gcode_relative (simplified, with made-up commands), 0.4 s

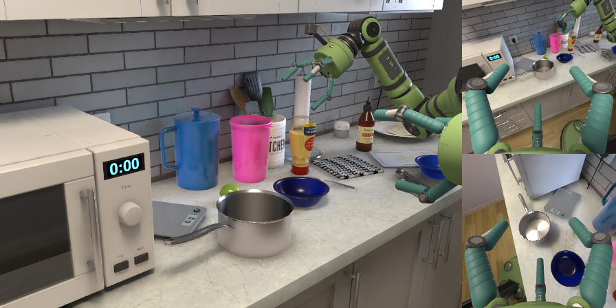R 397 -421 335, 75 34 -57, 56 -78 27, 102. L 374 95 367, 32 -93 -18, -87 -36 32, 102. Camera 648 662 545, -8 -94 -32, -100 8 1

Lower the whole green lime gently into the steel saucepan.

T1 G91 G1 X34.4 Y-35.2 Z-71.5 A-15.3 B3.9 C1.0 S70.6
